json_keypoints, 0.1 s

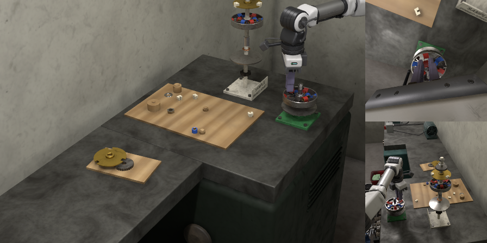R 603 -71 980, 0 -1 -100, 24 -97 1, 13. Base. Camera 464 1569 1856, 25 -82 -52, -96 -27 -3
{"arm": {"points": [603.0, -69.9, 1100.0, 598.7, -54.8, 979.9, 606.6, -87.0, 980.1]}, "base": [0.0, 0.0, 0.000]}

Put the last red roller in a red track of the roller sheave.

{"arm": {"points": [601.8, -70.6, 1095.0, 597.5, -56.9, 974.9, 605.3, -86.3, 975.1]}}
